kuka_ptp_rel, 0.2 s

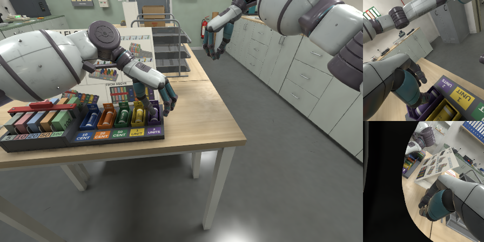R joints 134 30 -77 44 119 -95 -69, 928 -233 173, -1 0 -100, 0 100 0, 0, tips 21 52 153, 30 67 155, 6 67 154. L joints 121 38 -76 93 125 -74 -58, 714 12 63, -6 -17 -98, 34 92 -18, 28, tips 21 -34 153, 30 -82 154, 6 -82 154. Torso joints 268. Base. Head -7 39. Camera 267 -10 368, 78 -9 -62, -12 -99 0

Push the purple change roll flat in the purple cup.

R: PTP_REL {A1 0.01, A2 0.04, A3 0.00, A4 0.09, A5 0.00, A6 0.02, A7 0.05}
R: GRIP(0.5)
L: PTP_REL {A1 0.34, A2 -0.02, A3 0.37, A4 -0.09, A5 0.18, A6 -0.46, A7 0.33}
L: GRIP(27.6)
